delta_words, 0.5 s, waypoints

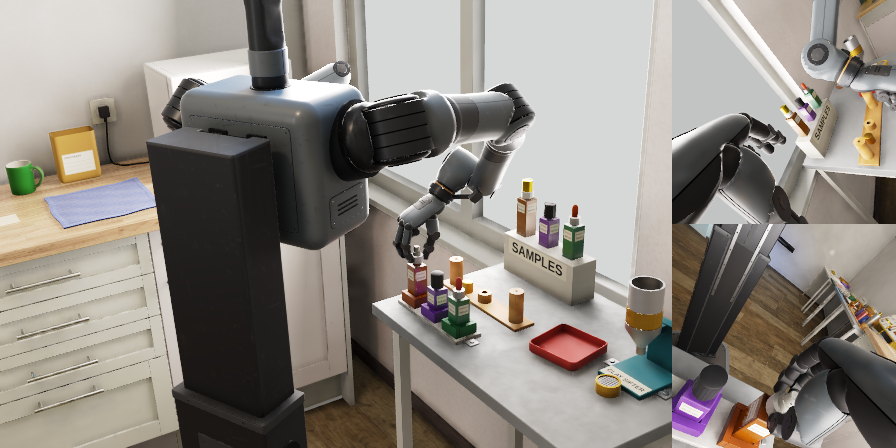R 138 768 1655, -6 100 -1, -95 -6 -32, 20, tips 17 28 123, 25 65 124, 6 64 124, -14 42 57. L 101 612 1925, 26 96 -9, -91 27 31, 96, tips 17 13 122, 29 -106 123, 6 -107 125, -18 -107 121. Camera 898, -2 38 92, 100 6 0

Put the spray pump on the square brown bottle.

R left 2 down 1 near 1 cw 50 close 14t503523493i499489497m500486493r500500500 L right 1
